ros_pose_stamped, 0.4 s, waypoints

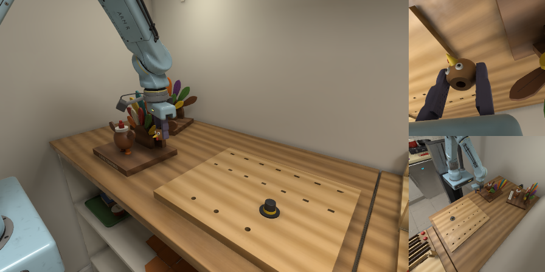R 504 16 138, 0 -1 -100, 26 97 -1, 35. Base. Camera 145 -482 363, 69 62 -38, 66 -75 -1
pose: {position: {x: 0.5040, y: 0.0158, z: 0.1378}, orientation: {x: 0.131, y: 0.991, z: -0.003, w: 0.001}}
gripper: {position: 0.0352}
base: {forward: 0.0000, left: 0.0000, turn_left: 0.000}

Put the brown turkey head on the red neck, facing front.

pose: {position: {x: 0.4887, y: 0.1650, z: 0.1736}, orientation: {x: 0.135, y: 0.991, z: -0.003, w: 0.001}}
gripper: {position: 0.0254}
base: {forward: 0.0000, left: -0.0001, turn_left: 0.000}
